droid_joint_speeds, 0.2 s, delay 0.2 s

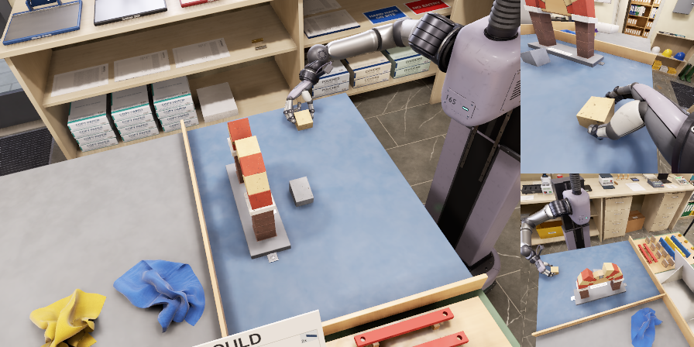R joints 128 134 49 116 -82 -50 7, 353 -357 23, 18 62 -77, 96 -27 1, 45, tips 13 10 105, 20 67 106, 6 67 106, -8 34 55. Torso joints 749. Base. Camera 898 499 868, -27 -63 -73, -86 49 -10

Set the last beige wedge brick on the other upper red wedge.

[0.00, 0.00, 0.00, 0.00, 0.00, 0.00, 0.00, 0.65, 0.007, 0.094, -0.016, -0.004, -0.040, -0.004, -0.004, -0.042, -0.008, 0.000, 0.000, -0.011, 0.000, 0.000, 0.000, 0.00]
